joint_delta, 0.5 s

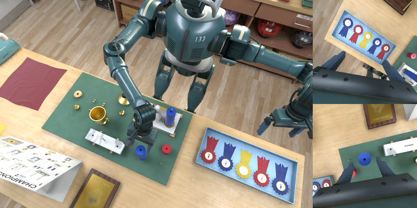R joints 101 4 -97 58 -92 80 55, 613 -1 185, 31 1 -95, 0 -100 0, 66. L joints 116 84 -84 104 -87 110 -140, 382 462 295, 20 7 -98, 34 -94 1, 110. Torso joints 406. Base. Camera 771 136 984, -41 -18 -90, -41 91 1

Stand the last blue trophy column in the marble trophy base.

R475494488489485476500500 B500500500
